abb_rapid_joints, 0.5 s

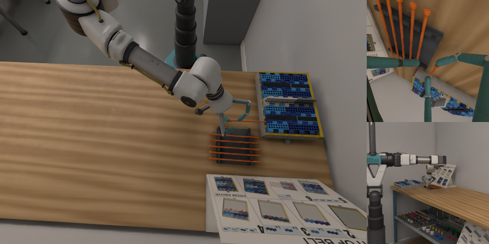R joints 89 90 -102 95 -92 39 76, 567 -515 37, 58 5 -81, -29 94 -15, 40, tips 0 -26 167, 23 13 167, -23 13 167. Torso joints 347. Base. Camera 511 -807 682, -19 28 -94, 84 54 0
MoveAbsJ [88.6,90.4,-102.1,95.3,-92.4,38.6,75.7], vmax, fine, tool0;
g_MoveTo 39.8;
Set_thumb [0.0,-26.0,167.3];
Set_index [22.6,13.0,167.4];
Set_middle [-23.3,13.4,167.3];
Set_torso [346.9];
Set_base [0.0,0.0,0.0];

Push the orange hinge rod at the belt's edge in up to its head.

MoveAbsJ [88.5,83.7,-100.9,91.8,-94.5,39.9,80.3], vmax, fine, tool0;
g_MoveTo 39.5;
Set_index [22.7,12.9,167.3];
Set_middle [-23.4,13.4,167.2];
Set_base [0.1,-0.1,0.0];
